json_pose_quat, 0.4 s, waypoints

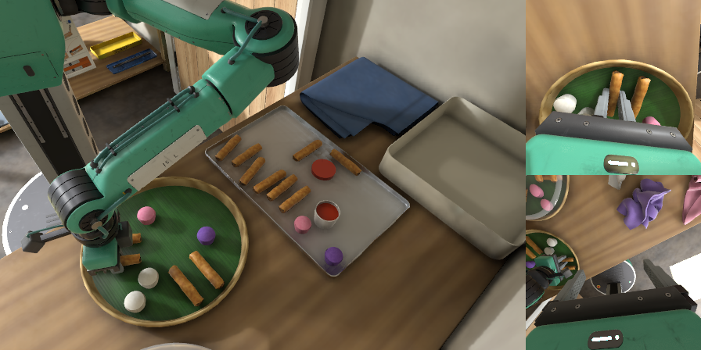R 568 -108 1052, 0 0 -100, 0 -100 0, 110. L 526 139 802, -1 0 -100, -99 17 1, 18. Base. Camera 889 240 1475, -54 28 -79, 38 92 6
{"right": {"position": [0.568, -0.108, 1.052], "rotation": [0.000, 1.000, 0.000, -0.001], "gripper": 0.110}, "left": {"position": [0.526, 0.139, 0.802], "rotation": [0.004, 0.644, -0.765, -0.001], "gripper": 0.018}, "base": [0.000, 0.000, 0.000]}

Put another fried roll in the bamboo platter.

{"right": {"rotation": [0.001, 1.000, 0.000, 0.000]}, "left": {"position": [0.526, 0.139, 0.800], "gripper": 0.017}}
